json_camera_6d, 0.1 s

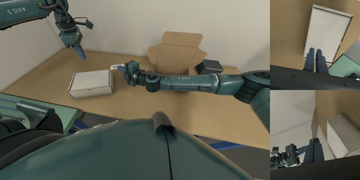R -79 -115 477, -72 -41 56, 5 77 63, 0. L -272 -174 470, -1 61 80, 17 78 -60, 6. Base. Head 14 52. Camera 460, 0 -62 -78
{"right": {"position": [-0.079, -0.115, 0.477], "rotation": [0.694, -0.482, 0.535, 0.048, 0.772, 0.634], "gripper": 0.000}, "left": {"position": [-0.272, -0.174, 0.470], "rotation": [0.985, -0.131, 0.108, 0.170, 0.784, -0.597], "gripper": 0.006}, "base": [0.000, 0.000, 0.000], "head": [0.242, 0.900]}

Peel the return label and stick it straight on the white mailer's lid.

{"right": {"position": [-0.141, -0.103, 0.469], "rotation": [0.694, -0.481, 0.535, 0.047, 0.772, 0.633], "gripper": 0.000}, "left": {"position": [-0.272, -0.174, 0.470], "rotation": [0.986, -0.129, 0.107, 0.168, 0.785, -0.597], "gripper": 0.008}, "base": [0.000, 0.000, 0.000], "head": [0.243, 0.900]}
